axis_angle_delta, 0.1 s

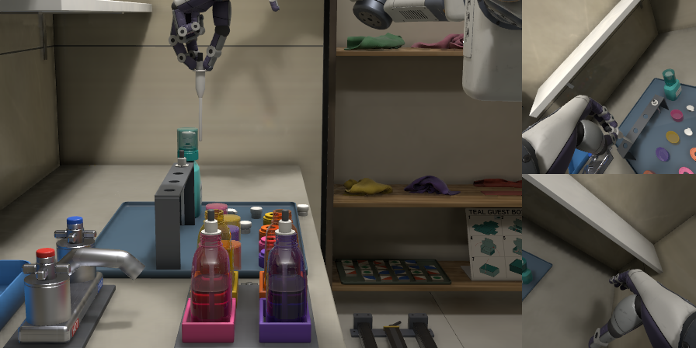R 569 -258 393, 0 0 -100, 100 0 0, 96, tips 15 -12 123, 21 106 124, 4 106 125, -13 107 122, -28 104 102. L 541 275 308, 6 -1 -100, -97 22 -6, 6, tips 14 -35 124, 24 -56 126, 6 -57 125, -10 -42 56, -22 -41 51. Base. Camera 244 1483 377, 16 -97 -19, -99 -17 0

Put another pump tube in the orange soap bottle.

right position: 0.0 0.0 0.0; rotation: -0.96 -0.18 -0.21 0.1; thumb: 0.0 0.0 0.0
left position: -4.2 5.5 -0.2; rotation: 0.21 0.97 -0.13 0.3; gripper: 0.0; thumb: 0.3 -1.4 -0.5; index: -0.2 0.9 -0.3; middle: 0.0 0.5 -0.2; ring: 0.0 -0.1 -0.1; little: 0.0 0.0 0.0
base: 0.0 0.0 0.0
